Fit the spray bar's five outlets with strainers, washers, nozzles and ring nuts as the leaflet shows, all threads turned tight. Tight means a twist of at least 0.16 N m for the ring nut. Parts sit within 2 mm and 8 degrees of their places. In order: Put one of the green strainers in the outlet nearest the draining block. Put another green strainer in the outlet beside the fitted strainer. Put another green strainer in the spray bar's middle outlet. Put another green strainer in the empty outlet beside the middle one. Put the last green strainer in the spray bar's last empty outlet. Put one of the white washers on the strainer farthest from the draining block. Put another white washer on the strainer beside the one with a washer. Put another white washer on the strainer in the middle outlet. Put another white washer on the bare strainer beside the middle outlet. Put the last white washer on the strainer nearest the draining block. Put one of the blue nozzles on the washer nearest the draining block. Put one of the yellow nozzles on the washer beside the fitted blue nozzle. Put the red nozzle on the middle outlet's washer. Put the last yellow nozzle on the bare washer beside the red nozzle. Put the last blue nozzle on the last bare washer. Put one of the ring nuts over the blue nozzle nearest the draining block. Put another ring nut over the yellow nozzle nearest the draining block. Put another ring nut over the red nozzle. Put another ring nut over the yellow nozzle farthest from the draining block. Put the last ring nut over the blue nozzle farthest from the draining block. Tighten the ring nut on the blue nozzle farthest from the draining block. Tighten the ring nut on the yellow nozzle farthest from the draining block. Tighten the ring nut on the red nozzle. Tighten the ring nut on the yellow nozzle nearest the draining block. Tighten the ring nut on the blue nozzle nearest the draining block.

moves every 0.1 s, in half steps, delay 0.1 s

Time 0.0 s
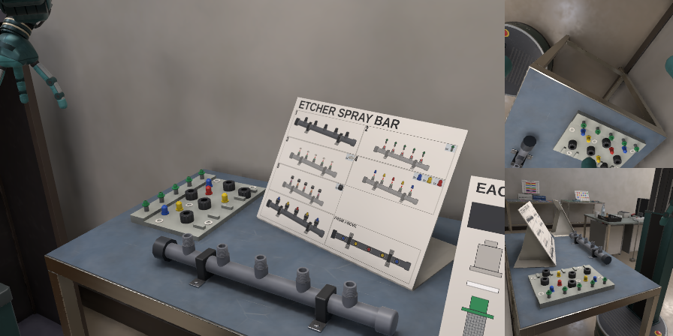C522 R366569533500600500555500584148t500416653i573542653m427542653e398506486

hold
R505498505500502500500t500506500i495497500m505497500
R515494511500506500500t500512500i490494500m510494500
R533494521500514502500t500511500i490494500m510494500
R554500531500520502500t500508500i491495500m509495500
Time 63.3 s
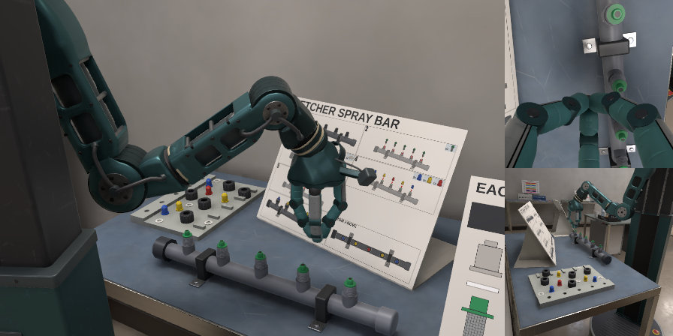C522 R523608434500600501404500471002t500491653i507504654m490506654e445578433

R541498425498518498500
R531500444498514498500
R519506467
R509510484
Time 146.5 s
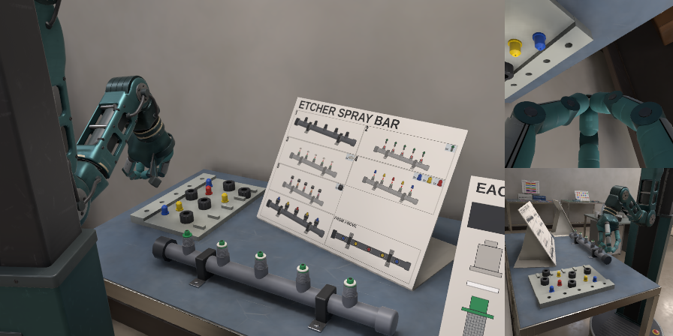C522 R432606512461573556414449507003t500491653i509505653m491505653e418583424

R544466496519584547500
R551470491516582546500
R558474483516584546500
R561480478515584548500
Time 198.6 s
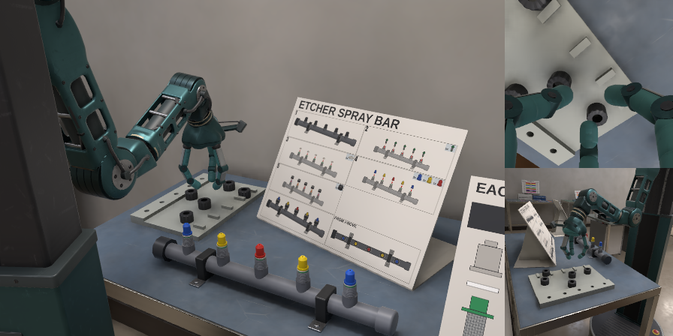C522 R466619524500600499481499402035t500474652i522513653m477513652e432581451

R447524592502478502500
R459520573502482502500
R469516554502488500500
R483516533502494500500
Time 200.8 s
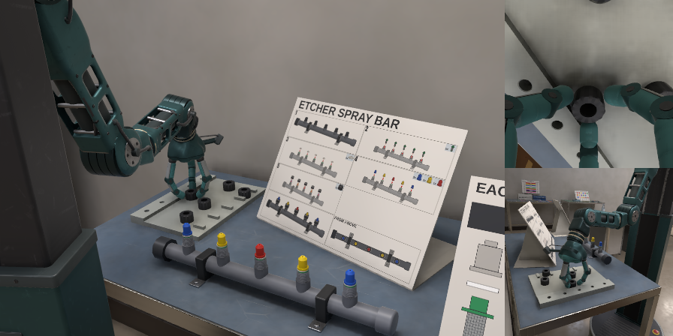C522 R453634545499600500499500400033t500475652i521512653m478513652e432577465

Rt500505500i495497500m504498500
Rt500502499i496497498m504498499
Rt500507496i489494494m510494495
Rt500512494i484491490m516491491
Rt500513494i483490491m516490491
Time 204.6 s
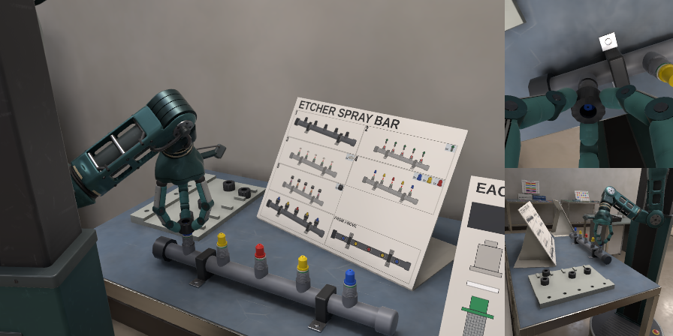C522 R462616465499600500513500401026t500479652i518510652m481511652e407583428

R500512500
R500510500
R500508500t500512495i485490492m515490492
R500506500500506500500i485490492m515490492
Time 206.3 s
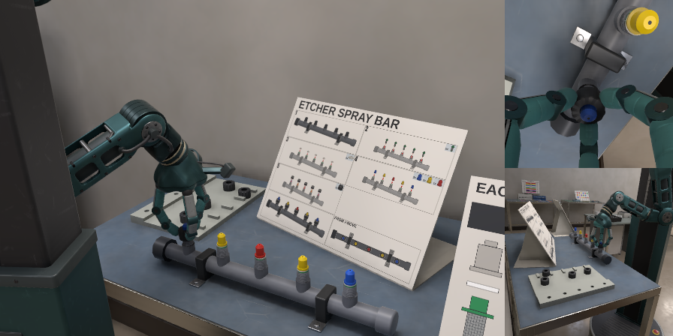C522 R462619465500600500440500420026t500478652i518510652m481511652e397579418

R500502500500506500500t500499500
R500500500t500498500i501501500m499501500
R500490500500502500500t500498500i502501500m498501500
R500476500t500497500i503502500m497502500
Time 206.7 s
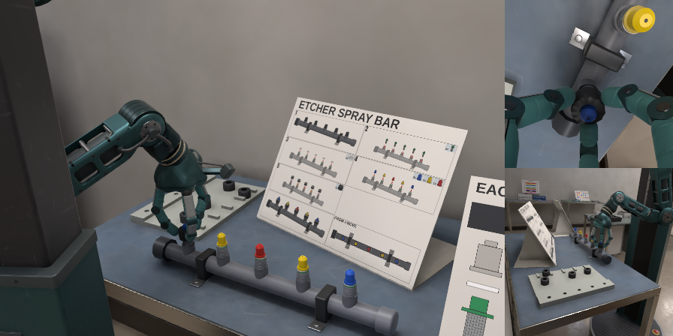C522 R462619465500600500438500422031t500476652i520511653m479512652e397579418

R499456506500498500500m498501500
R497446515498490502500i503502500m498501500
R494456546498474502500t500499500
R489476580500456500500
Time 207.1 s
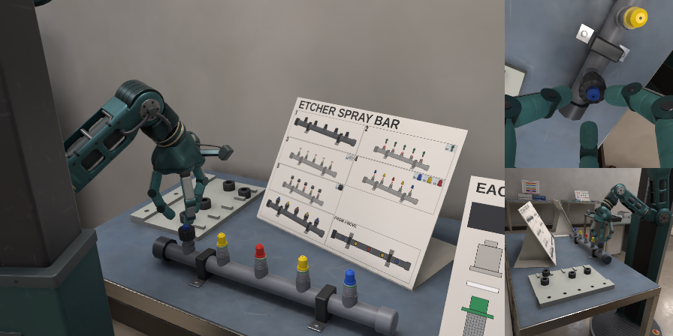C522 R461609468500600500442500419037t500473652i523513653m477513652e401580420

R486502603500448500500
R484524610500448500500t500499500
R482538611502450502500
R483546606502456502500
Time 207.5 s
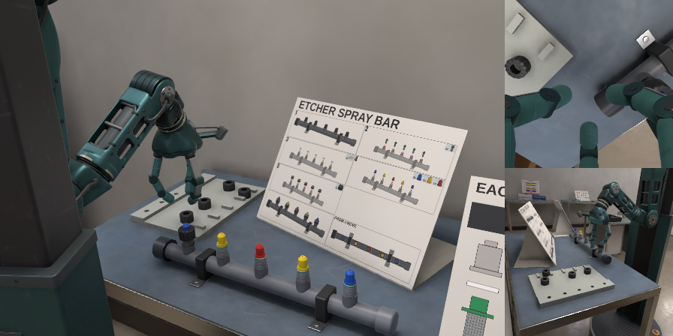C522 R458611489500600499475499403038t500472652i524514653m476514652e416583426

R486548595502464502500
R488546583502470502500
R492540563502480500500
R493534544502486500500
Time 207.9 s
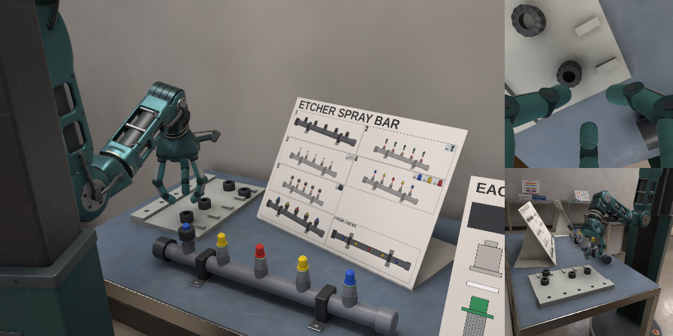C522 R454621509500600499501499400039t500472652i524514653m476514652e423584436

R497528525
R498520511502496502500
hold
R500502500502500500500
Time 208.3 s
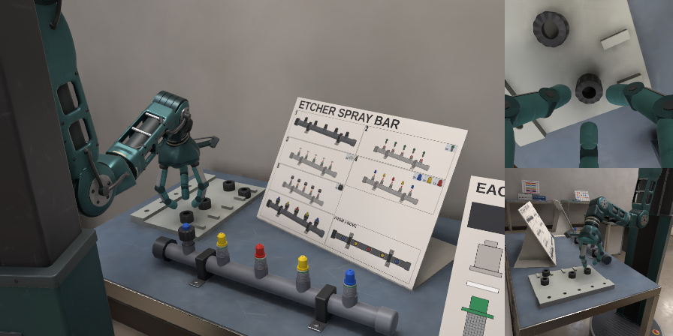C522 R454626514499600499506499400039t500472652i524514653m476514652e425584440

hold
hold
R500518498
R499534496
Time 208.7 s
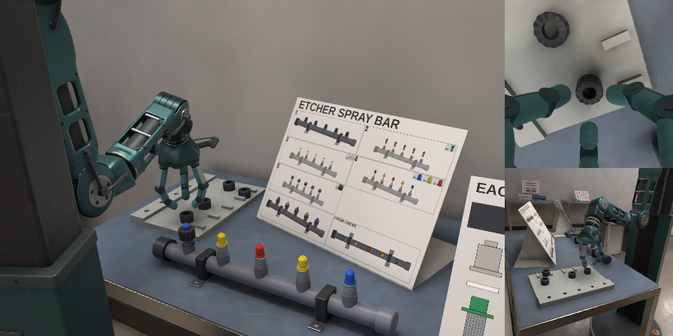C522 R454626514500600500506500400039t500472652i524514653m476514652e425584439

R500538498
R500532500
R500522500
R500514500
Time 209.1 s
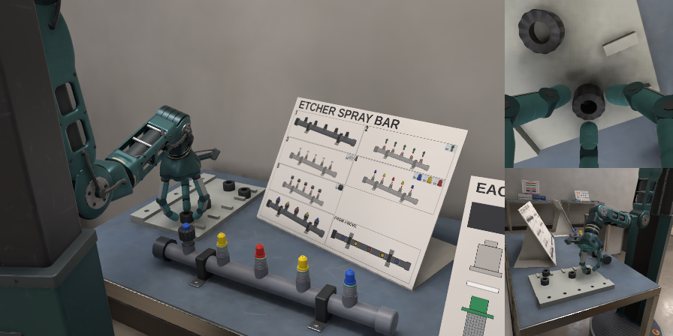C522 R454634513500600500506500400039t500472652i524514653m476514652e424584438

R500506500
hold
hold
Rt500504500i495497500m504498500
hold
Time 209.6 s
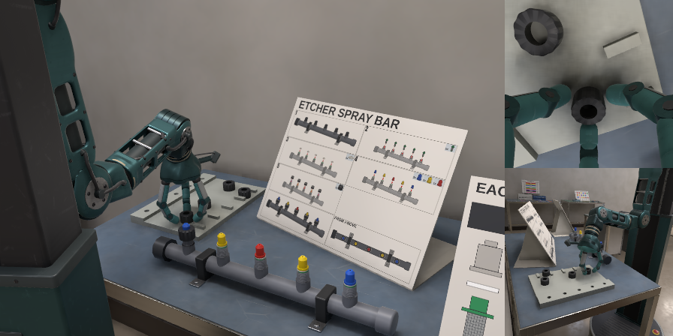C522 R454635513500600500506500400038t500472652i524514653m476514652e424584438

Rt500504500m504498500
Rt500504500i495497500m504498500
Rt500504500i495497500m504498500
Rt500501500i498499499m501499500
Rt500506497i491495495m508495496
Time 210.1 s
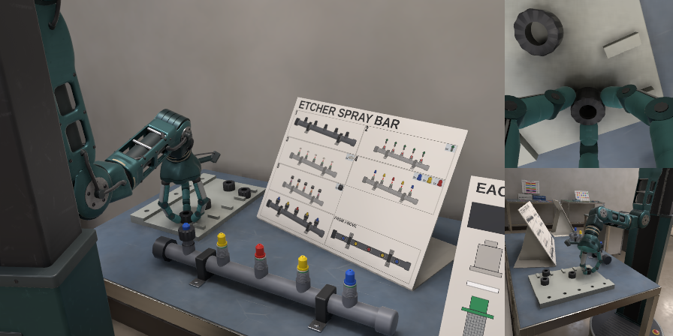C522 R454635513500600500506500400028t500477653i519511653m480511653e424584438

Rt500512494i484491490m516491491
Rt500516492i480488488m520488488
Rt500515493
hold
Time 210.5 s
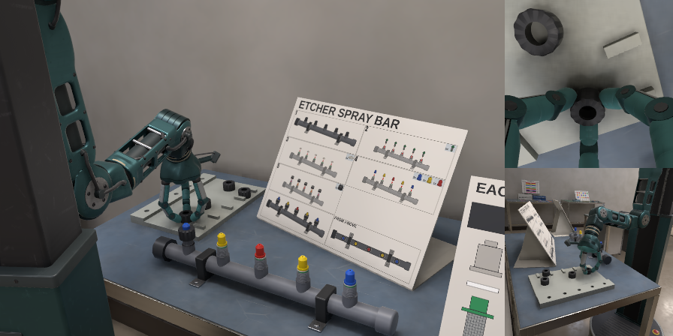C522 R454635513500600500506500400025t500478652i517510652m482511652e424584438

hold
R500488500
R502476498
R505462487
R513452468
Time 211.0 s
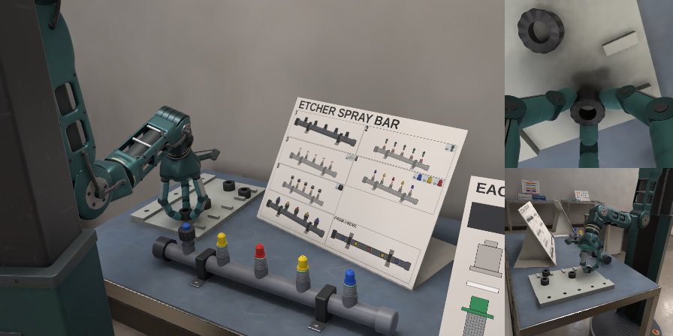C522 R454633513500600500506500400025t500478652i517510652m482511652e424584438

R523446446500502500500
R531446426498504500500
R536448412498508500500
R540450405498510500500
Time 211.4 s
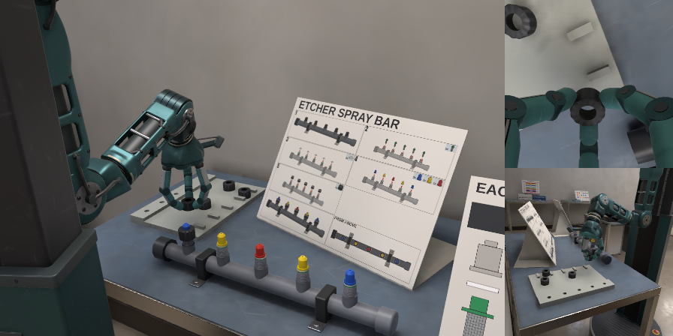C522 R458621502500600501504501400025t500478652i517510652m482510652e422584434

R543454398498514500500
R543460396498516500500
R544464394498520500500
R544470396498524500500
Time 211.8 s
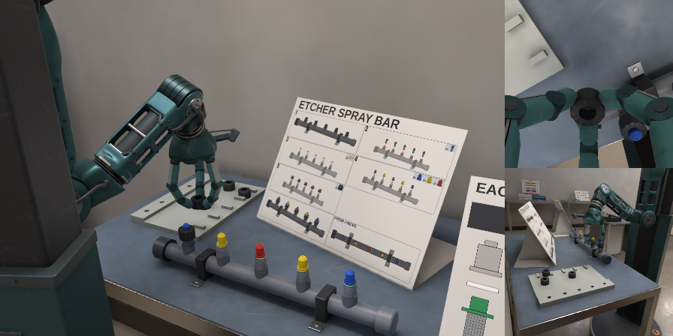C522 R467611481500600501494501400025t500478652i517510652m482510652e418584431

R542478403498524500500
R536486414496522499500
R528500432496518499500
R522510450498514500500
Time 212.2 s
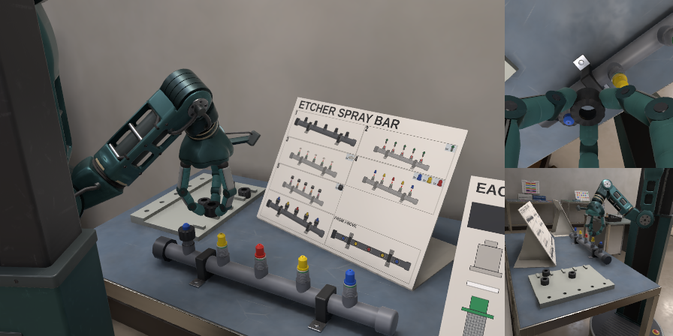C522 R475606463500600501479501402025t500478652i517510652m482510652e418584432

R512516473
R506516489t500512495i484490492m516490492
R502512498t500510496i486492493m514492493
Ri487492493m513492494
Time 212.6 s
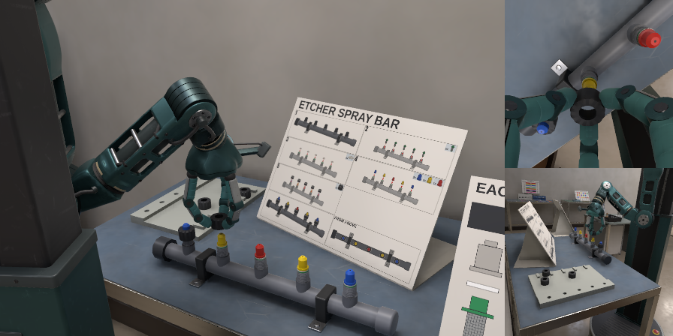C522 R479609454500600501472500404025t500478652i517510652m482511652e417584433

Rm513492494
hold
R500502500
R500514500
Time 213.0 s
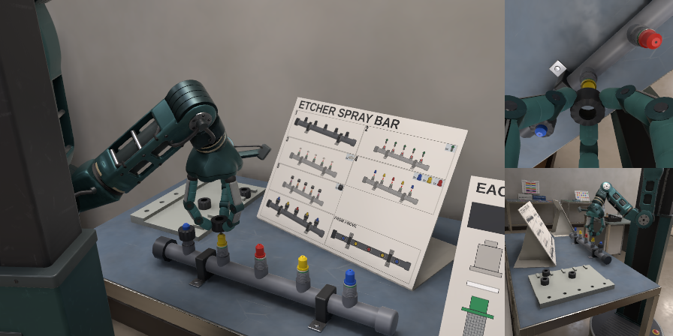C522 R479610454500600500472500404026t500478652i517510652m482511652e417584433

R500526498
R498532498
R500530500
R500524500
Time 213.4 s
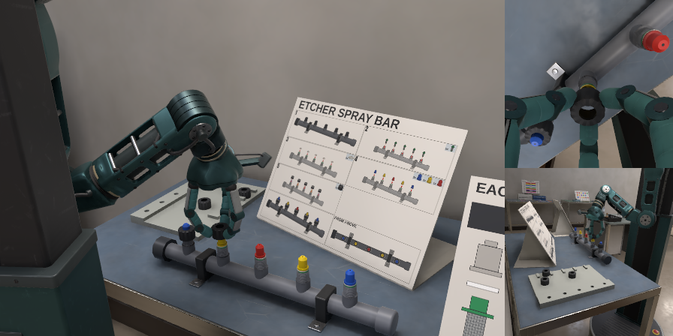C522 R479614453500600500472500404026t500478652i517510652m482511652e414584433

R500518500
R500514500
R500510500
R500508500
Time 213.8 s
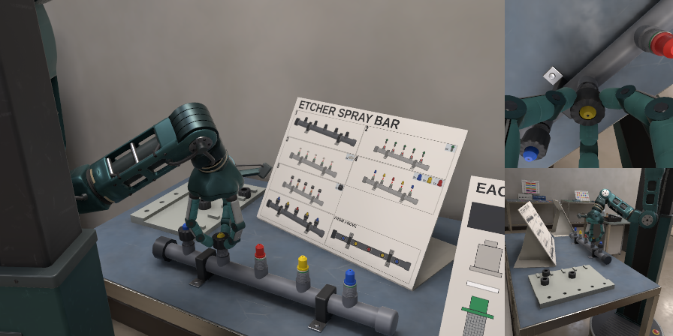C522 R479619453500600500472500404026t500478652i517510652m482511652e413583433

R500506500500506500500
R500504500500530500500
R498502500500554500500t500512495i485491492m515490492
R498502500500566498500t500513494i483490491m517489491
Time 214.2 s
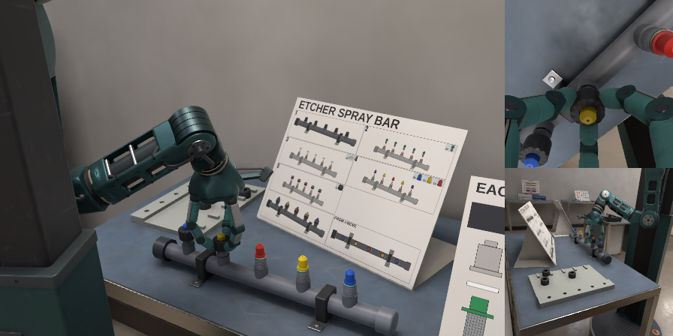C522 R479620454500600500463500407026t500478652i517510652m482511652e411583433

R498502500498570498500t500515493i481489489m519488489
R500502500498570500500m518488489
R500502500500564500500m518488489
R500502500500540498500m518488489
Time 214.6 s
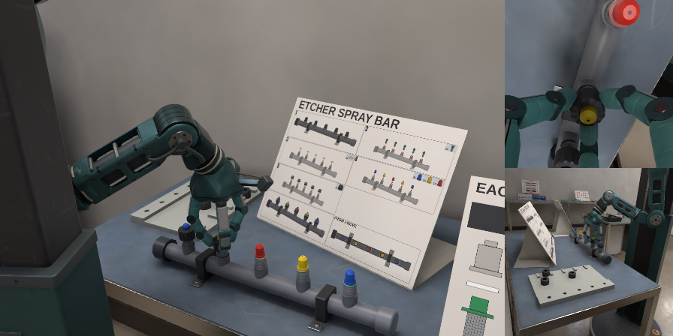C522 R479620454499600500423499436025t500478651i517510652m482510652e405582430

R500502500500516498500
hold
hold
R500502500500502500500t500511496i486491493m514491493
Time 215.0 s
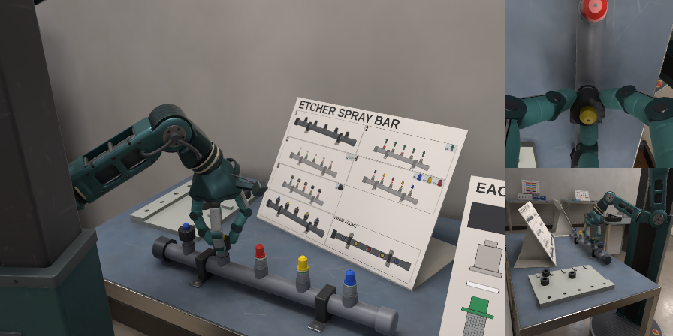C522 R479620454500600500413500451025t500478651i517510652m482510652e403582428

R500502498500504500500t500504499i495497498m505497498
R500502498500504502500t500499500i501500500m499500500
R500500500500504502500t500499500
R500490500t500499500i501501500m499501500
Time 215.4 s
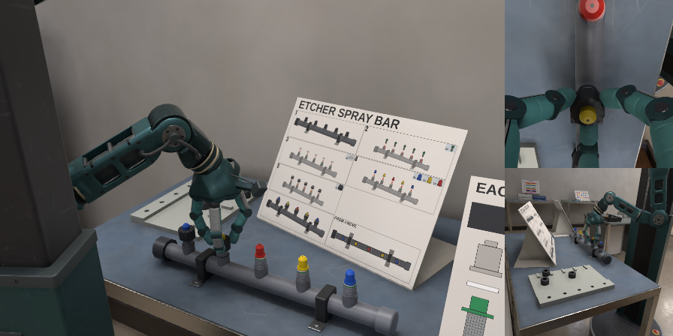C522 R479620454500600500412500453027t500477652i518510652m481511652e403582428

R500476500t500498500i502501500m498501500
R499456504504498499500t500497499i503501499m498501499
R497444515506492499500
R490452547504476499500t500499500i503502500m498501500
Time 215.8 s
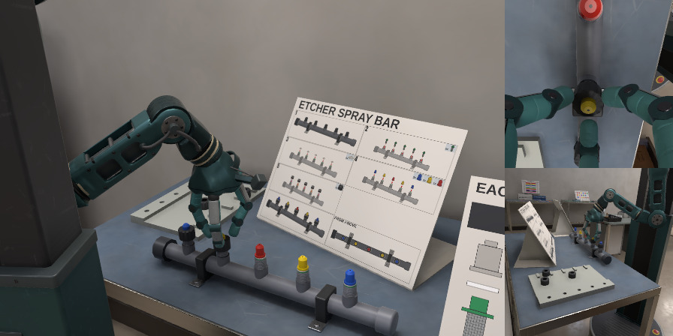C522 R479615454500600502411501454032t500474652i520512652m479512652e405582429

R484466584500460500500m498501501
R481488607496450501500t500499501i502501501m498501501
R479504617494448501500
R476516622496450501500
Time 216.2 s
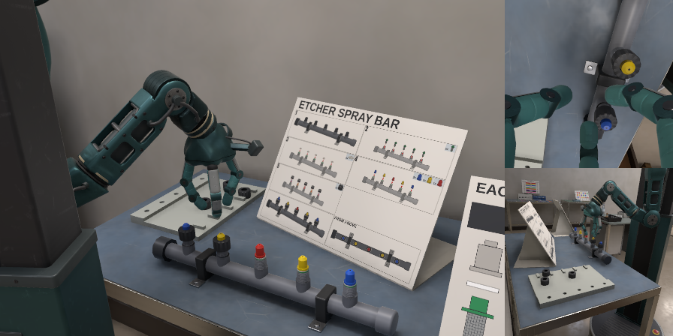C522 R476607466500600502423502436036t500473652i523513652m477513652e413583429

R474522621500452500500
R475528618502456502500
R477532616502462502500
R477534616502466500500
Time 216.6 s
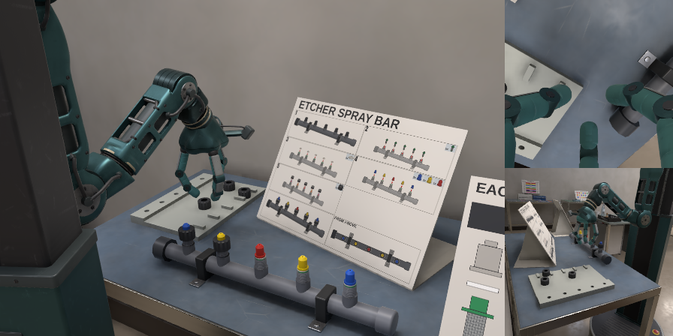C522 R470612495500600499454499411038t500472652i524514653m477514652e424584436

R476536614502468500500
R478538605502474502500
R482536592502478502500
R487530571504484501500
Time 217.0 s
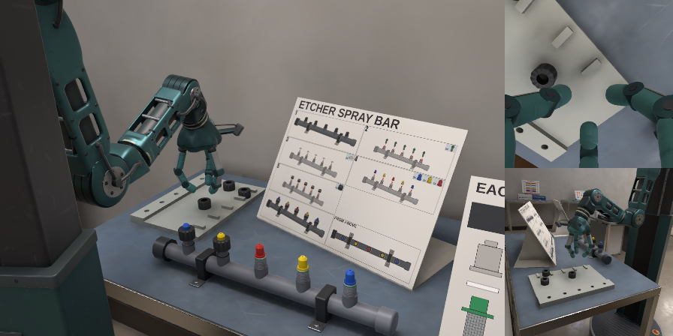C522 R465619518500600499476499403038t500472652i524514653m477514652e430582448

R490526549504490499500
R494522528502494500500
R497518513
hold
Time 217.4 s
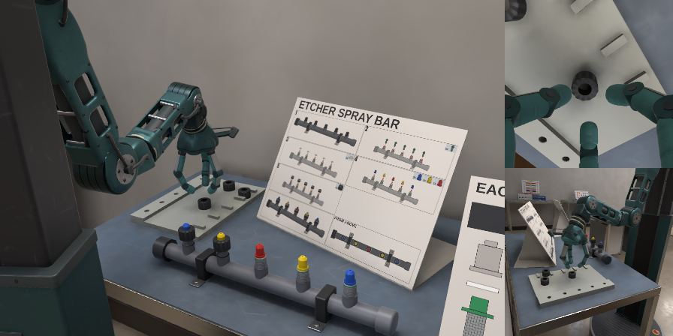C522 R463625530500600499484499401038t500472652i524514653m477514652e432581455

R500504500
hold
hold
R500516500
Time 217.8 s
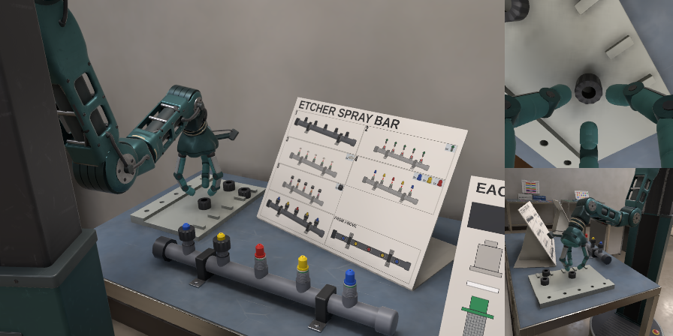C522 R463626530500600500485500401038t500472652i524514653m477514652e432581455

R500532500
R500536500
R500530500
R500522500
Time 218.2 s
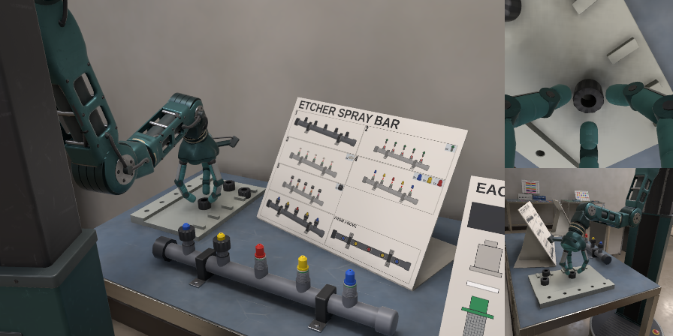C522 R463632530500600500485500401038t500472652i524514653m477514652e432581454

R500514500
R500508500
hold
hold
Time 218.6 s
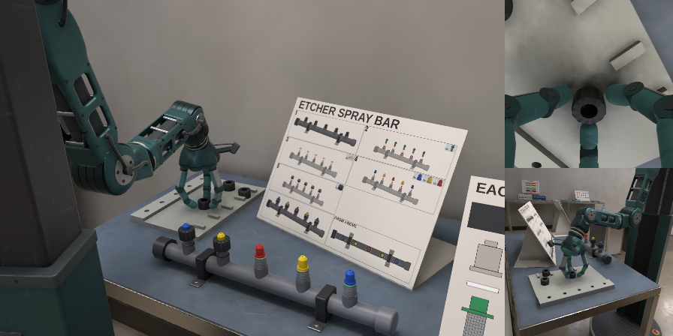C522 R463635530500600500485500401038t500472652i524514653m477514652e432581454

hold
Rt500505500i496497500m504498500
hold
Rt500505500i495497500m504498500
Rt500505500i495497500m504498500
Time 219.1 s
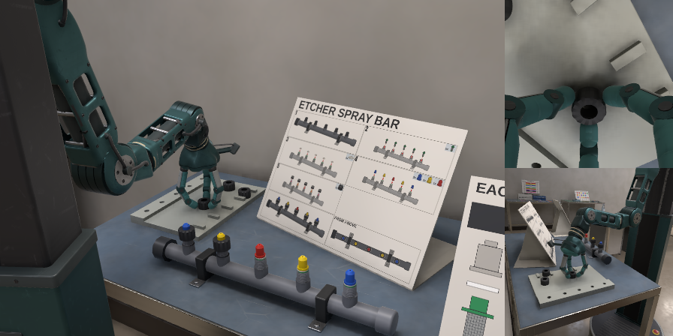C522 R463635530500600500485500401030t500477652i520512653m480512652e432581454

Rt500501500i499500500m504498500
Rt500503498i495497497m504498498
R500500500t500510495i487493493m511493494
Rt500512495i484491492m514492493
hold
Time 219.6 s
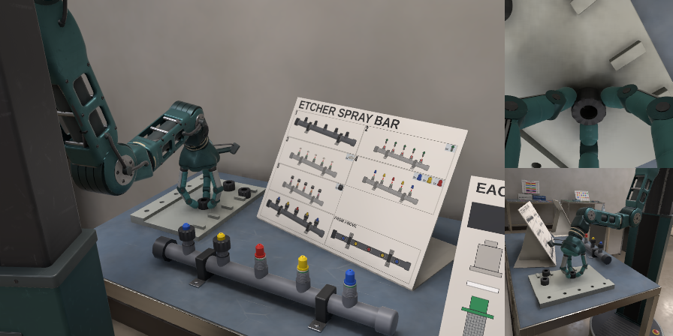C522 R463635530500600500485500401027t500478652i519511652m481511652e432581454

Ri486492493
hold
hold
R500486500
R503472493
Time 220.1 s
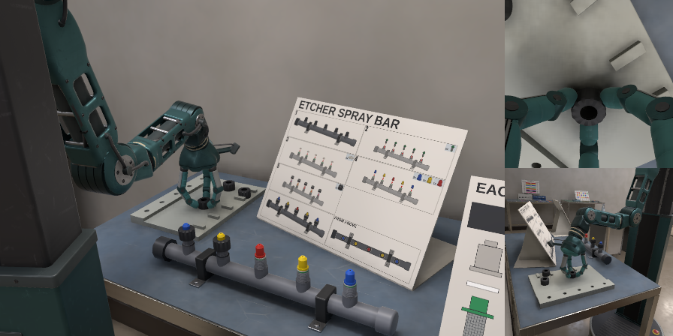C522 R463635530500600500485500401026t500479652i518511652m482511652e432581454

R512466473
R521466446500498500500
R529462420t500511495i485491493m514492493
R538458402t500513494i483490491m516491491
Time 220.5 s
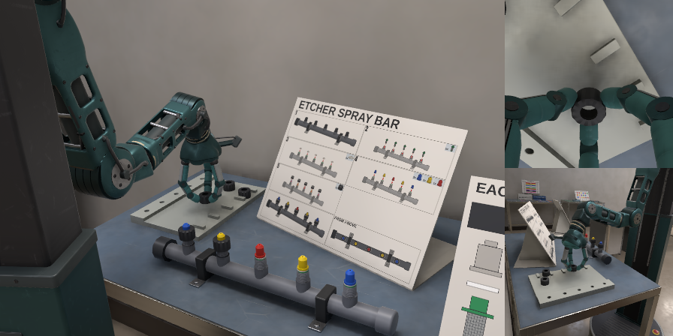C522 R465628525500600500485500401026t500479652i518511652m482511652e431582450

R543458388t500515493i481489490m518489490
R545460381498504500500i481489489m519489489
R546462377498508500500t500515493
R546462377498510500500
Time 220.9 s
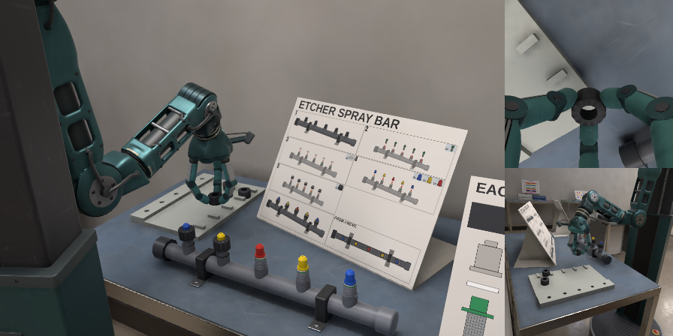C522 R474619502500600501484501401025t500479652i518510652m482511652e428584439

R546464377498512500500
R548466375496516501500
R549470372496518501500
R548472375498520500500
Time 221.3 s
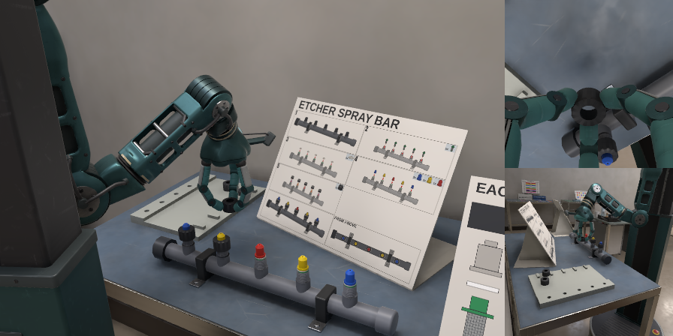C522 R484611475500600501475501403025t500479652i518510652m482510652e426584435

R544478386498520500500
R539486399498518500500
R533496419496514501500
R525506439496510501500
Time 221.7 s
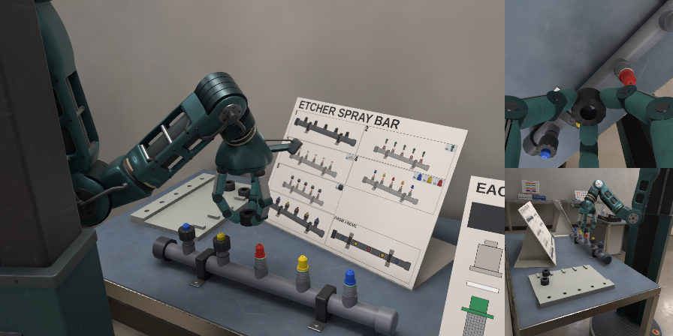C522 R492607453500600501464501407025t500479652i518510652m482510652e430584433

R515514466
R505516487t500513495i484490492m516490492
R499510496t500511495i486491493m514492493
Rt500510496i487492494m513492494
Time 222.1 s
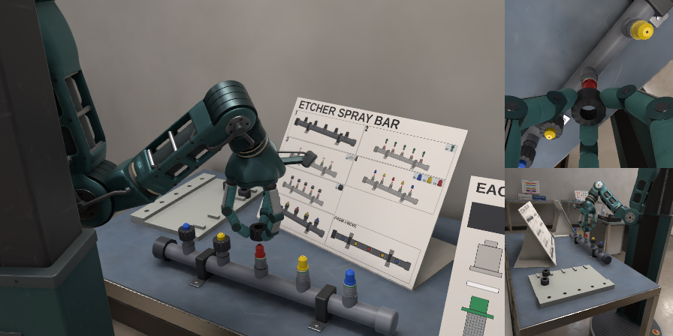C522 R497609442500600500458500409025t500479652i518510652m482511652e433583432

R500500500
hold
R502504500
R500514502
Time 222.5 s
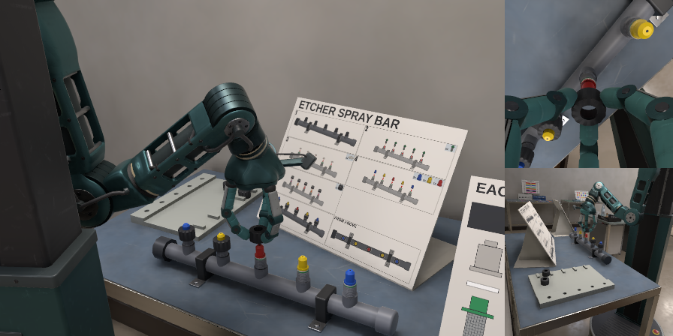C522 R497609442500600500458500409026t500479652i518510652m482511652e432583432

R500526502
R500532500
R500532498
R500526498
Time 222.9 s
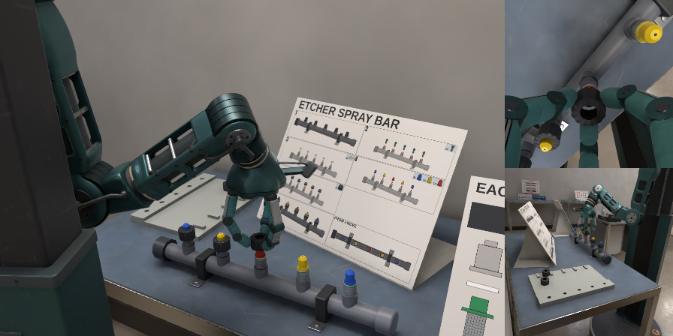C522 R497614442499600500458499409026t500479652i518510652m482511652e430584432

R500520500
R500514500
R500510502
R500506500
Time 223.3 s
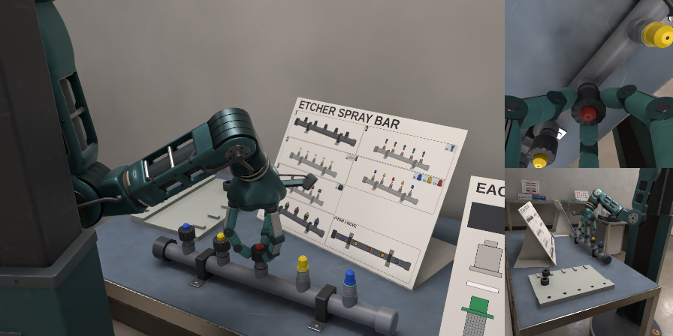C522 R497619442499600500458499409026t500479652i518510652m482511652e428584433

R500506500500506500500
R500504500500532500500
R500502500500558500500t500511495i486491493m514491492
R500502500500572498500t500513494i484490491m516490491
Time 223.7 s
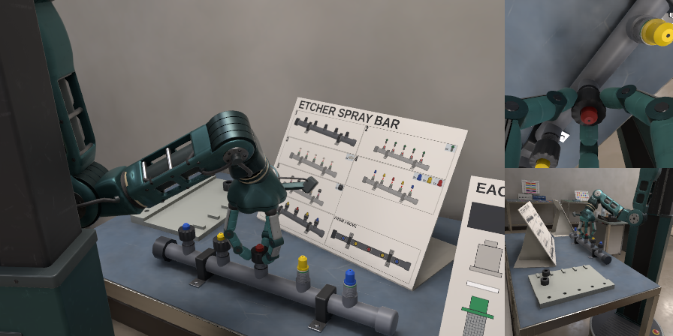C522 R497620442499600500450500414026t500479652i518510652m481511652e427584433

R500504500500576498500t500515493i482489490m518489489
R500504500500576500500i481488489m519488489
R500502500500572500500m519488489
R500502500500546498500m518488489
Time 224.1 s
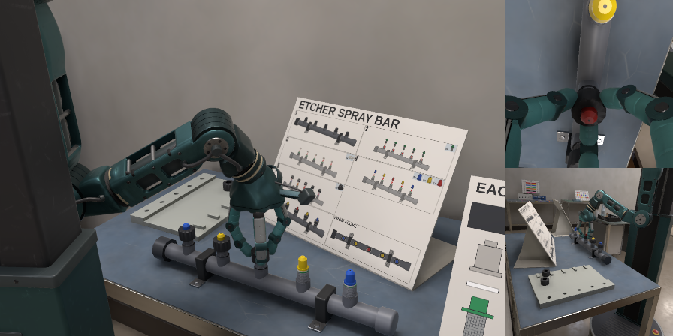C522 R497620442500600500412500452025t500479652i518510652m482510651e420584433

hold
hold
hold
R500502500500502502500t500508497i490494496m510494496
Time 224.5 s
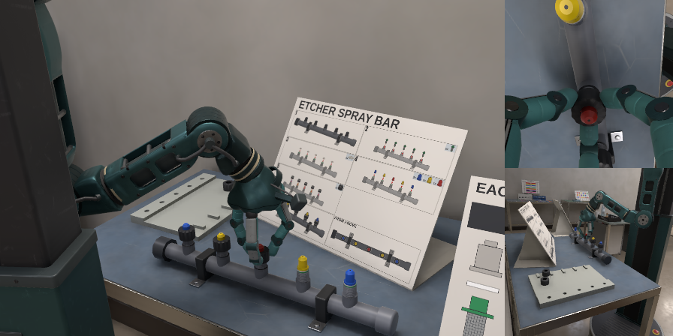C522 R497620442501600500405501470025t500479652i518510652m482510651e418584433

R500502500500504502500t500501500i499500500m501500500
R500502500500506500500t500499500i501500500m499500500
R500500500500506500500t500498500i501501500m499501500
R500490500t500498499i501501499m499501499
